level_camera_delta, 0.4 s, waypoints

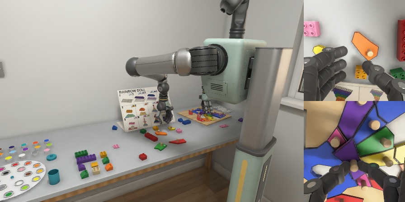R 472 559 1570, 2 100 -7, 22 -7 -97, 7, tips 0 -14 145, 23 87 141, 0 11 147, -23 82 143. L 93 515 1202, 6 100 3, -87 6 -49, 24, tips 0 22 145, 23 -20 146, 0 -20 147, -23 -20 147. Base. Camera 608, 1 30 95, 100 -3 0

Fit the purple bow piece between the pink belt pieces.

R500501500500500500493t500506498i500504497m500491496r500500500 L500500500500500500501t500500500i500500500m500500500r500501500 B500500500
